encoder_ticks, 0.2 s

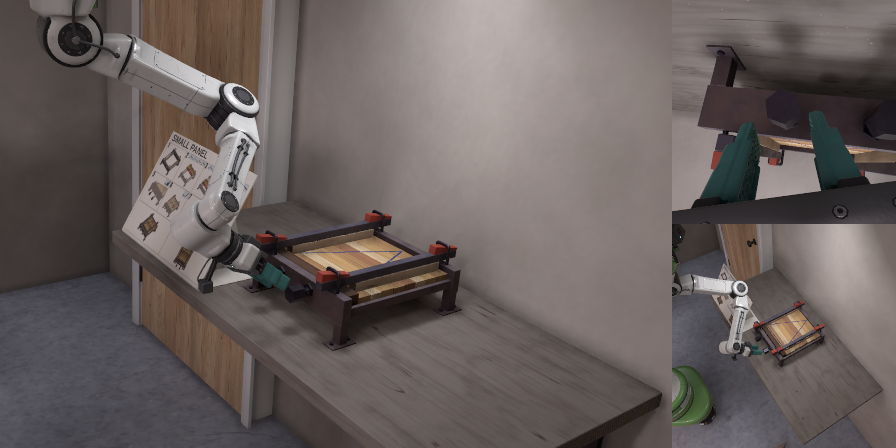R joints 11 68 120 110 -13 -99 -143, 621 -344 120, 77 -19 -62, 1 96 -28, 43. Torso joints 599. Base. Camera -303 -1604 842, 61 71 -35, 78 -62 8
2169,2823,3415,3299,1901,918,425,43,599,0,0,2048

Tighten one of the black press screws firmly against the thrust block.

2162,2817,3418,3259,1910,959,438,43,599,0,0,2048
